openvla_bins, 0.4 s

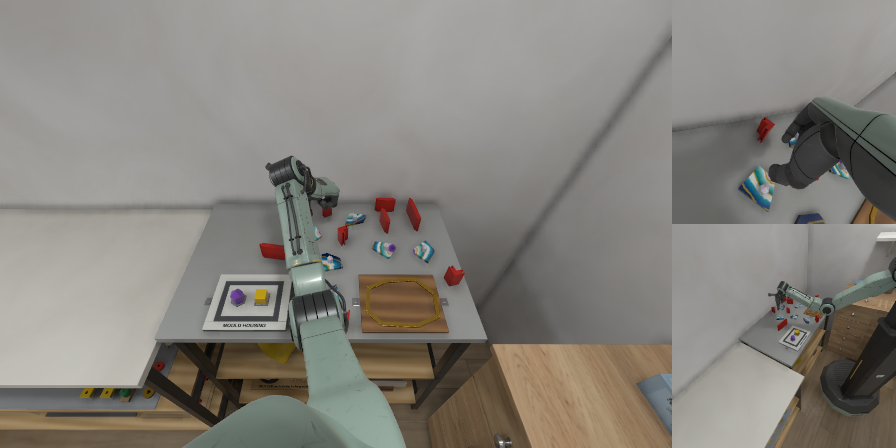R -59 -52 930, -10 61 79, 75 -48 46, 27, tips 19 25 148, 19 88 150, 8 52 89, -14 48 80. Base. Head 56 45. Camera 728, 0 -71 -71

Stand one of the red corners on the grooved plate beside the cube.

149 101 161 131 144 155 59 128 128 128 128 128 128 128 128 128 128 128 128 128 128 128 128 128
